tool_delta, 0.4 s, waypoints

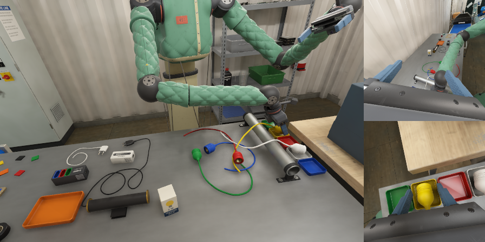R 438 535 701, 47 88 4, 8 0 -100, 62. L 479 123 705, -76 33 -57, -45 38 81, 110. Camera 571, -4 54 84, 100 8 0

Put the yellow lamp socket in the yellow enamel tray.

R509499475500500500500 L500500500
